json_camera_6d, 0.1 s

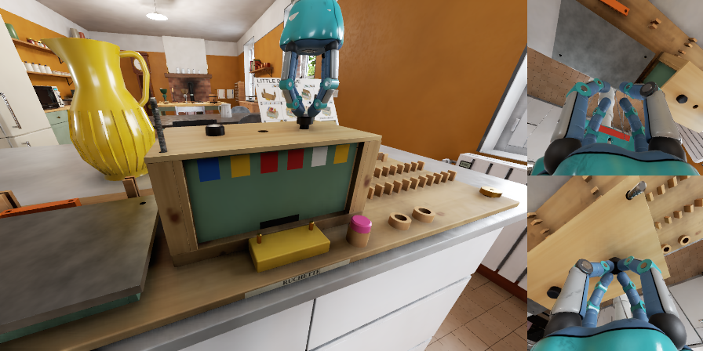R 66 -104 294, 1 92 40, 56 33 -76, 11, tips 0 -11 121, 14 0 122, 0 13 122, -13 0 122. L -257 -119 139, -1 91 42, -7 -42 91, 22, tips 0 18 123, 18 0 123, 0 -18 123, -18 0 123. Base. Head -17 24. Camera 208, 0 -91 -41
{"right": {"position": [0.066, -0.104, 0.294], "rotation": [0.830, -0.229, 0.509, 0.558, 0.330, -0.761], "gripper": 0.011, "thumb": [0.000, -0.011, 0.121], "index": [0.014, 0.000, 0.122], "middle": [0.000, 0.013, 0.122], "ring": [-0.013, 0.000, 0.122]}, "left": {"position": [-0.257, -0.119, 0.139], "rotation": [-0.997, 0.026, -0.071, -0.075, -0.417, 0.906], "gripper": 0.022, "thumb": [0.000, 0.018, 0.123], "index": [0.018, 0.000, 0.123], "middle": [0.000, -0.018, 0.123], "ring": [-0.018, 0.000, 0.123]}, "base": [0.000, 0.000, 0.000], "head": [-0.300, 0.419]}

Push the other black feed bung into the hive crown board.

{"right": {"position": [0.066, -0.100, 0.296], "rotation": [0.830, -0.229, 0.508, 0.558, 0.330, -0.762], "gripper": 0.000, "thumb": [0.000, -0.007, 0.120], "index": [0.006, 0.000, 0.119], "middle": [0.000, 0.005, 0.119], "ring": [-0.006, 0.000, 0.119]}, "left": {"position": [-0.257, -0.119, 0.139], "rotation": [-0.997, 0.026, -0.071, -0.075, -0.417, 0.906], "gripper": 0.022, "thumb": [0.000, 0.018, 0.123], "index": [0.018, 0.000, 0.123], "middle": [0.000, -0.018, 0.123], "ring": [-0.019, 0.000, 0.124]}, "base": [0.000, 0.000, 0.001], "head": [-0.298, 0.419]}
